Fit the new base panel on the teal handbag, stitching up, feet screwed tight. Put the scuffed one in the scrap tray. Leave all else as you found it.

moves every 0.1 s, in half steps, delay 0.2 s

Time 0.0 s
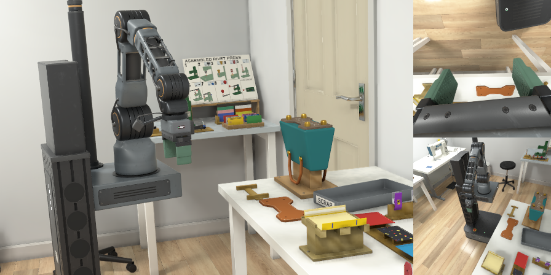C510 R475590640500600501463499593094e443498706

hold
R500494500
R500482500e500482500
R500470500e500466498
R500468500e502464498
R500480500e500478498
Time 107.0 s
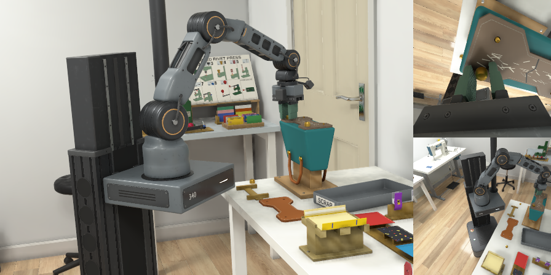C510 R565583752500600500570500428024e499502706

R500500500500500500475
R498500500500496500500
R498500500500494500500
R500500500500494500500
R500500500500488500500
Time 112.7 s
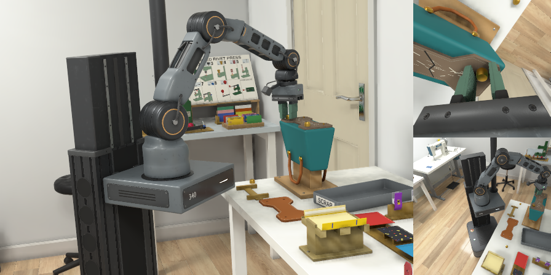C510 R565583752500600499439501579024e499502707

R500500498502618500500
R500500500502620500500
R500498500502620500500
R500498500502618500500
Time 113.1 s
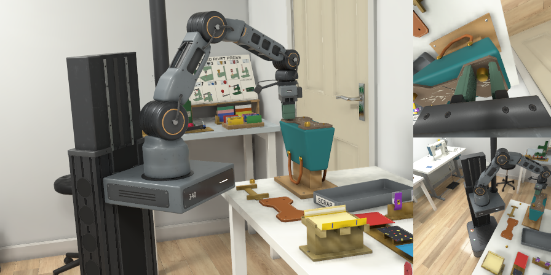C510 R565583752500600500511500599024e499502707

R500500500502618500500
R500500498502620500500
R500500498500618500500
R500500500500618500500
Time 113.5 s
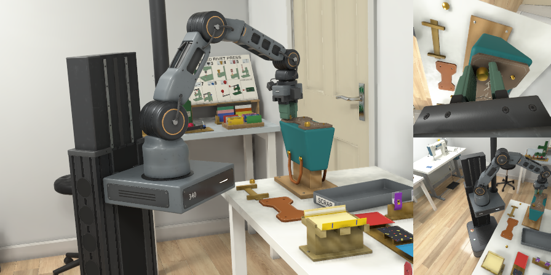C510 R565583752500600500585500553024e499502706

R500500502502620500500
R500500500502616500500
R500500498502600500500
R500500500500576500500
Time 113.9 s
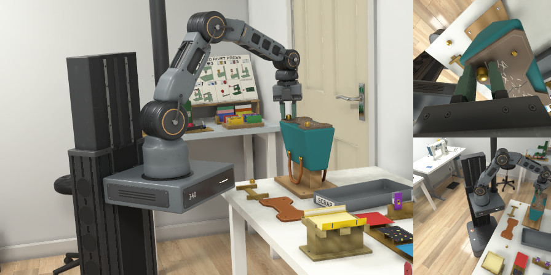C510 R565583752500600500590500457024e499502706

R500498500500542500500
R498500500500514500500
hold
R500500500
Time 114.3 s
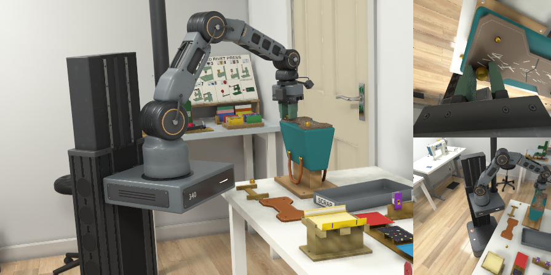C510 R565583752500600500570500428024e499502707

R500500500500498500475
R500500500500496500500
R500500500500494500500
R500500500500494500500
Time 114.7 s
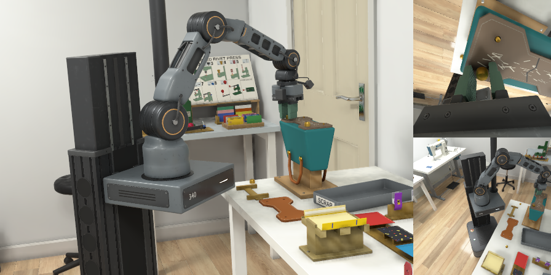C510 R565583752500600500570500429024e499502706

R500500500500490500500
R500500500500466500500
R500500500500438500500
R500500500498412500500
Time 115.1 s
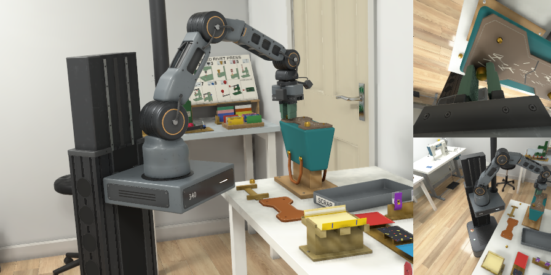C510 R565583752500600500579500439017e499502706

R500500500498392500500
R500500500498382500500
R500500500498382500500
R498500500498382500500
